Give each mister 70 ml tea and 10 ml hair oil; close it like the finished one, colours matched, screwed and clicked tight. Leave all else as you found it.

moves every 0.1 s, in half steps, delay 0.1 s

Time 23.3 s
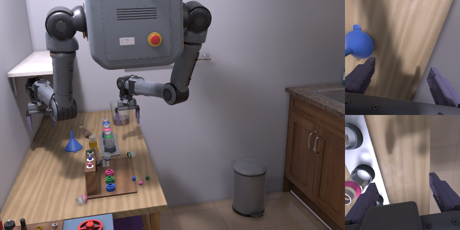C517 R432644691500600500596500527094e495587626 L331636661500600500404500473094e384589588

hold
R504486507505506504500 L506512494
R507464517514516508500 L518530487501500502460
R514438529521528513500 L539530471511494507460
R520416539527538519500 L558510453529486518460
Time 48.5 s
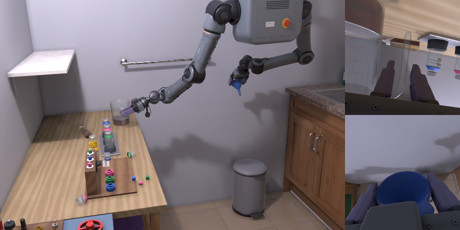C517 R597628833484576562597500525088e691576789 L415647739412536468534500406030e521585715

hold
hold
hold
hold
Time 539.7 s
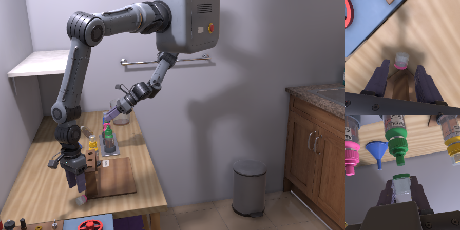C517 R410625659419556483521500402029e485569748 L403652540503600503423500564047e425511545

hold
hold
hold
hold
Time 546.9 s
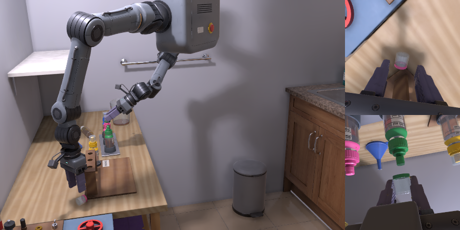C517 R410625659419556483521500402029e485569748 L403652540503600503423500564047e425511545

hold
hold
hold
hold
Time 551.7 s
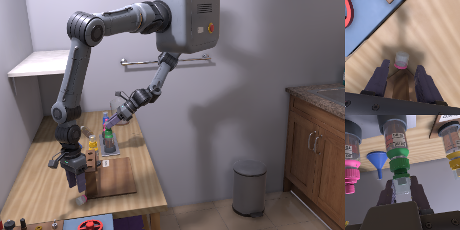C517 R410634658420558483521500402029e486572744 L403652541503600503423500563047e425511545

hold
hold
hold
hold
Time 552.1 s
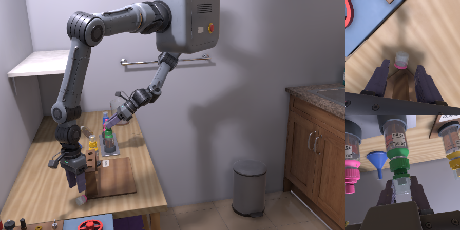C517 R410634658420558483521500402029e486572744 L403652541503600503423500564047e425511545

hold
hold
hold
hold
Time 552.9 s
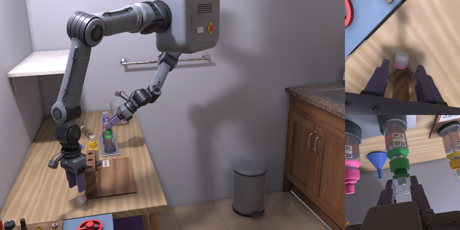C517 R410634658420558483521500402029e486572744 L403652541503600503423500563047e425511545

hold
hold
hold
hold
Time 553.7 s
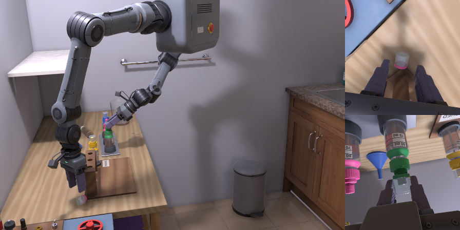C517 R410634658420558483521500402029e486572744 L403652541503600503423500563047e425511545

hold
hold
hold
hold
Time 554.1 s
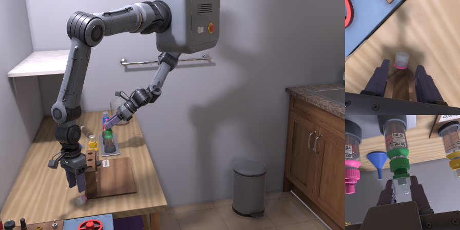C517 R410634658420558483521500402029e486572744 L403652541503600503423500563047e425511545

hold
hold
hold
hold
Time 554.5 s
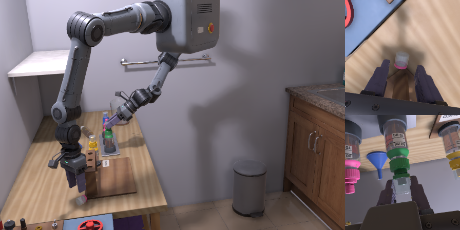C517 R410634658420558483521500402029e486572744 L403652541503600503423500563047e425511545

hold
hold
hold
hold
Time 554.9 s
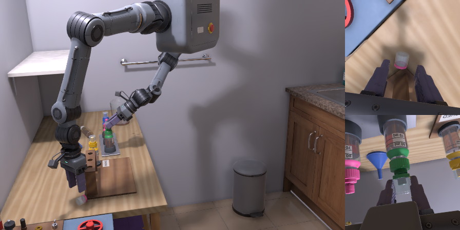C517 R410634658420558483521500402029e486572744 L403652541503600503423500563047e425511545

hold
hold
hold
hold
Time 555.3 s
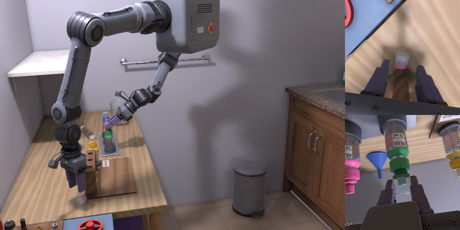C517 R410634658420558483521500402029e486572744 L403652541503600503423500563047e425511545

hold
hold
hold
hold
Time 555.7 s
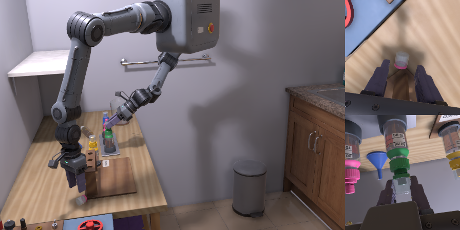C517 R410634658420558483521500402029e486572744 L403652541503600503423500563047e425511545

hold
hold
hold
hold
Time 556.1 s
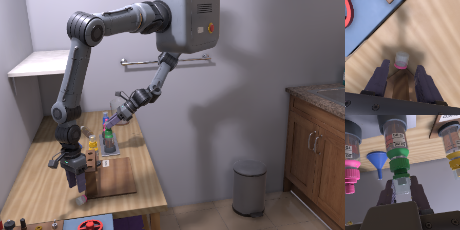C517 R410634658420558483521500402029e486572744 L403652541503600503423500563047e425511545

hold
hold
hold
hold
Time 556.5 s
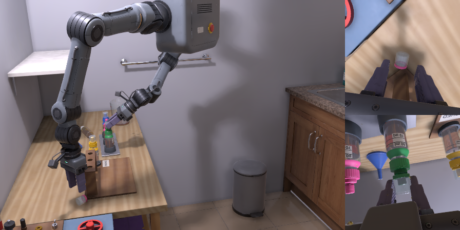C517 R410634658420558483521500402029e486572744 L403652541503600503423500563047e425511545

hold
hold
hold
hold
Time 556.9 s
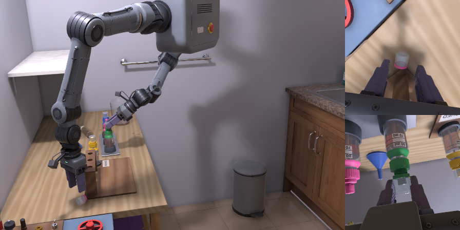C517 R410634658420558483521500402029e486572744 L403652541503600503423500563047e425511545

hold
hold
hold
hold
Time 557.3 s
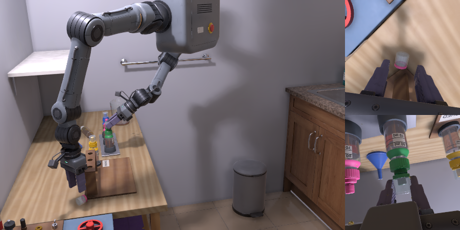C517 R410634658420558483521500402029e486572744 L403652541503600503423500564047e425511545

hold
hold
hold
hold
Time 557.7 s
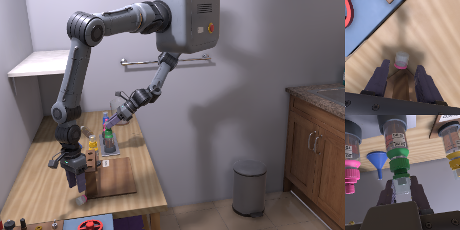C517 R410634658420558483521500402029e486572744 L403652541503600503423500563047e425511545

hold
hold
hold
hold
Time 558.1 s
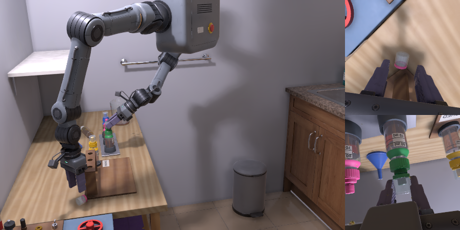C517 R410634658420558483521500402029e486572744 L403652541503600503423500563047e425511545

hold
hold
hold
hold
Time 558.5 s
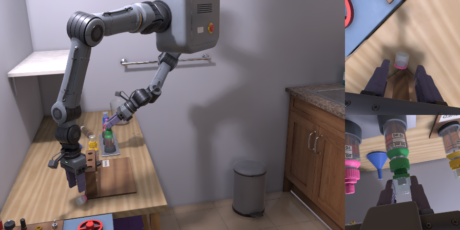C517 R410634658420558483521500402029e486572744 L403652541503600503423500563047e425511545

hold
hold
hold
hold
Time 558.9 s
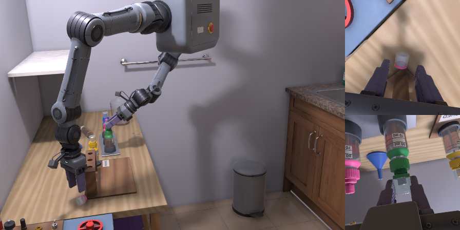C517 R410634658420558483521500402029e486572744 L403652541503600503423500563047e425511545

hold
hold
hold
hold
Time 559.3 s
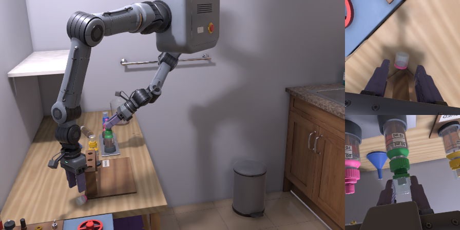C517 R410634658420558483521500402029e486572744 L403652541503600503423500563047e425511545

R500488500
R500476500
R498474501
R500482500
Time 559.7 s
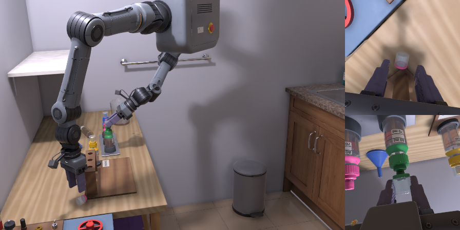C517 R410631658420558483521500402029e485571746 L403652541503600503423500563047e425511545

R500506500
R500528500
R501532497
R502526499
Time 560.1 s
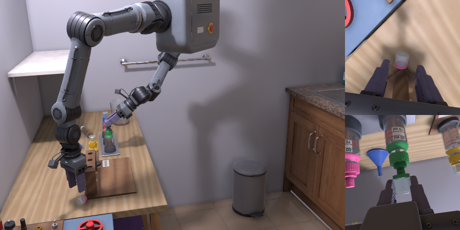C517 R410632658420558483521500402029e486571745 L403652541503600503423500563047e425511545

R498520501501500497500
R496518500
R496520500501500497500
R501526502502500495500
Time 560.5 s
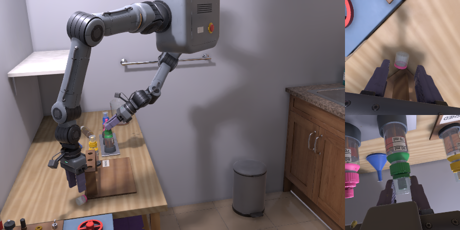C517 R409636658420558483521500402029e486572743 L403652541503600503423500563047e425511545

R502528503
R503526501
hold
hold
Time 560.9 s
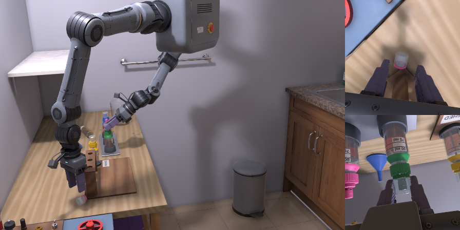C517 R409636658421558484520500402029e486572743 L403653541503600503423500563047e425511545

hold
hold
hold
hold
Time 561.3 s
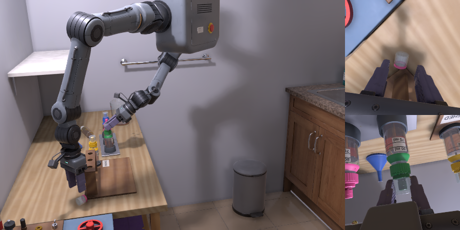C517 R409636658420558483520500402029e486573743 L403653541503600503423500564047e425511545

hold
hold
hold
R503524501
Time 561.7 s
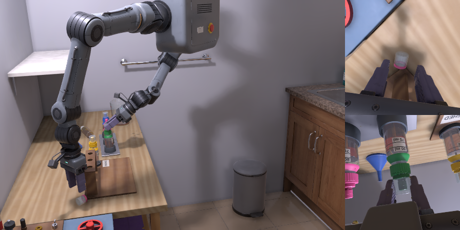C517 R409636658420558483520500402029e486573743 L403653541503600503423500564047e425511545

R505514502501500497500
R508502502500500500500
R508492502
R504486502
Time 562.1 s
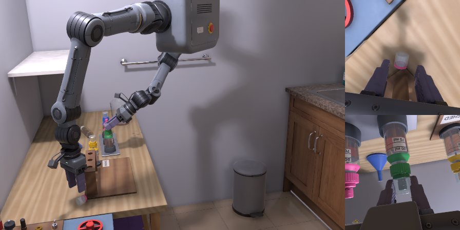C517 R410636658420557483521500402029e486572743 L403652540503600503423500563047e425511544

R502488499499500498500
hold
hold
hold
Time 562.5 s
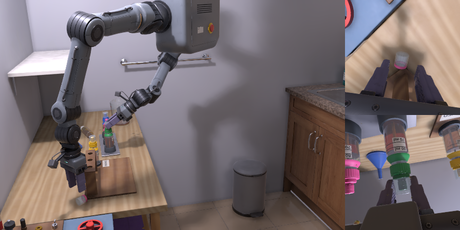C517 R410634658420557483520500402029e486572744 L403652541503600503423500563047e425511544

hold
hold
hold
hold
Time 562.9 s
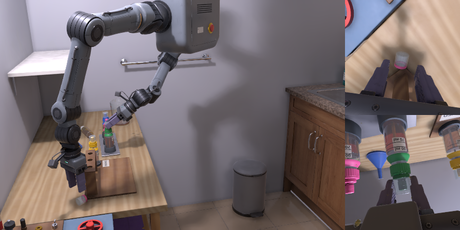C517 R410634658420557483520500402029e486572744 L403652541503600503423500563047e425511545

hold
hold
hold
hold
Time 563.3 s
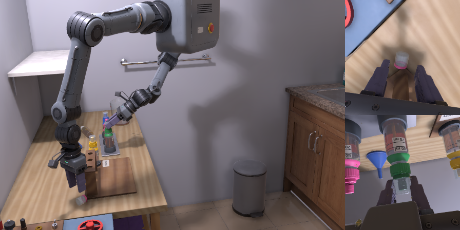C517 R410634658420557483520500402029e486572744 L403652541503600503423500563047e425511545

hold
hold
hold
hold
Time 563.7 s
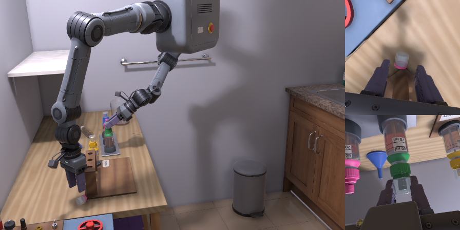C517 R410634658420557483520500402029e486572744 L403652541503600503423500563047e425511545

hold
hold
hold
hold
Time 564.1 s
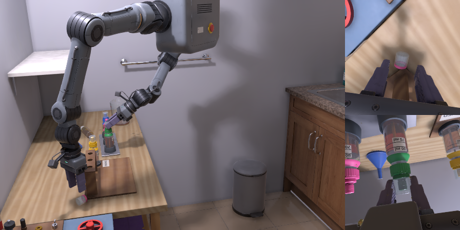C517 R410634658420557483520500402029e486572744 L403652541503600503423500563047e425511545

hold
hold
hold
hold
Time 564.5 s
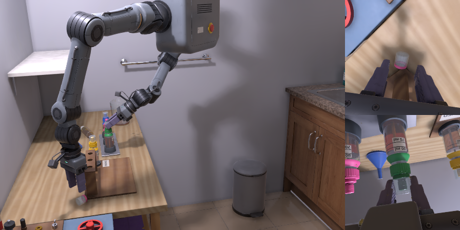C517 R410634658420557483520500402029e486572744 L403652541503600503423500563047e425511545

hold
hold
hold
hold
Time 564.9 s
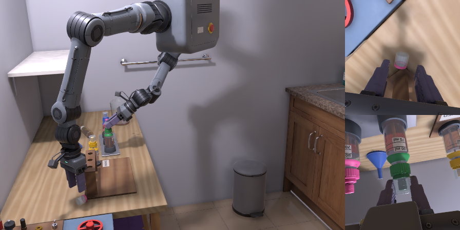C517 R410634658420557483520500402029e486572744 L403652541503600503423500564047e425511545

hold
hold
hold
hold
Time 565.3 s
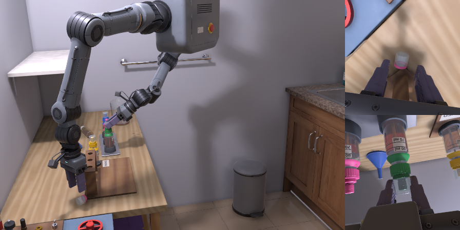C517 R410634658420557483520500402029e486572744 L403652541503600503423500564047e425511545

hold
hold
hold
hold
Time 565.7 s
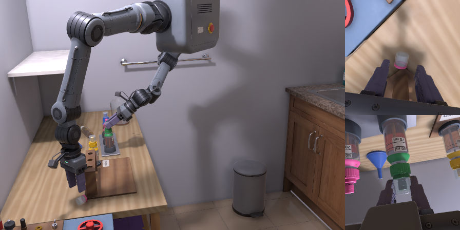C517 R410634658420557483520500402029e486572744 L403652541503600503423500563047e425511545

hold
hold
hold
hold
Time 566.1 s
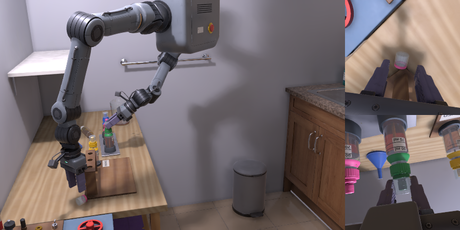C517 R410634658420557483520500402029e486572744 L403652541503600503423500563047e425511545

hold
hold
hold
hold
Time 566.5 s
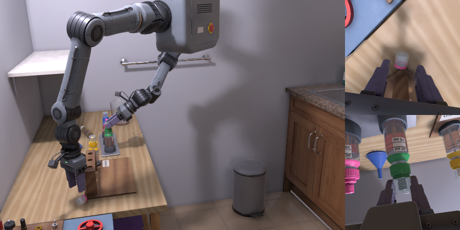C517 R410634658420557483520500402029e486572744 L403652541503600503423500563047e425511545

hold
hold
hold
hold
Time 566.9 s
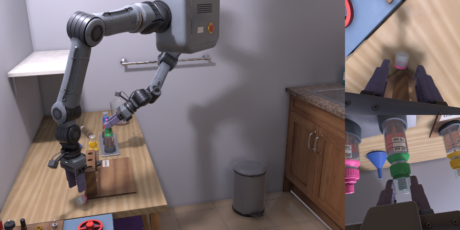C517 R410634658420557483520500402029e486572744 L403652541503600503423500563047e425511545

hold
hold
hold
hold
